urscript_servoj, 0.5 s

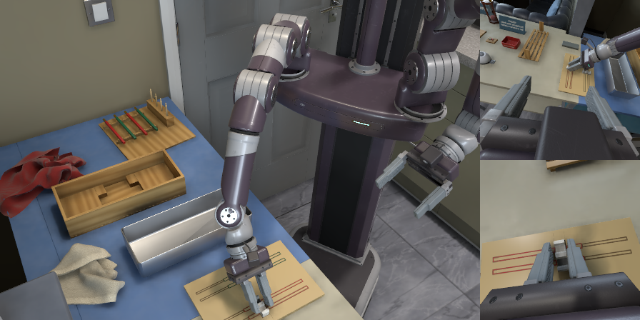R joints -12 75 15 56 79 28 60, 612 32 30, 31 54 -78, 87 -49 0, 26. L joints 42 2 45 130 -70 -61 5, 383 232 276, 79 -40 -47, -44 -90 2, 94. Torso joints 802. Base. Camera 1156 295 971, -66 -38 -65, -50 86 0
servoj([-0.2051, 1.3094, 0.2616, 0.9833, 1.3838, 0.4932, 1.0537]) # right
rq_move(185) # right
servoj([0.7334, 0.0262, 0.7794, 2.2719, -1.2294, -1.0626, 0.0881]) # left
rq_move(0) # left
set_torso([0.802])
set_base([0.000, 0.000, 0.0000])

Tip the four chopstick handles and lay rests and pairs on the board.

servoj([-0.1851, 1.0887, 0.3033, 1.1550, 1.3371, 0.4983, 1.0246]) # right
rq_move(186) # right
servoj([0.7336, 0.0253, 0.7800, 2.2729, -1.2290, -1.0630, 0.0870]) # left
